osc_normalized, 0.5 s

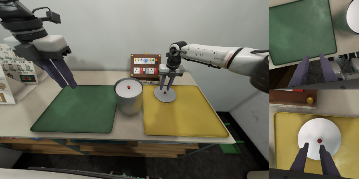R 597 -152 76, 0 0 -100, 0 -100 0, 32. L 380 290 269, 0 0 -100, 0 -100 0, 32. Base. Head 6 46. Camera 150 8 505, 69 7 -72, 10 -100 0

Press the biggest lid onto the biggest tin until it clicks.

[0.048, -0.101, -0.163, 0.000, 0.000, 0.000, 0.49, 0.000, 0.000, 0.000, 0.000, 0.000, 0.000, 0.51, 0.000, 0.000, 0.000, 0.000, 0.000]
